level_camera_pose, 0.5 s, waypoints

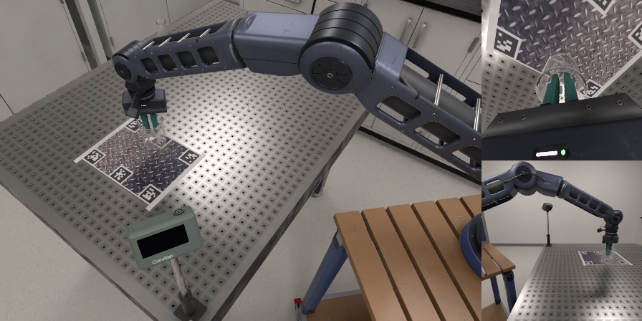R -250 702 705, 0 100 0, -99 0 -16, 10. Camera 762, 1 77 64, 100 -2 0
R437675426500600500401500484010

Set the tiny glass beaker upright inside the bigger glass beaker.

R437677426500600500401500484005
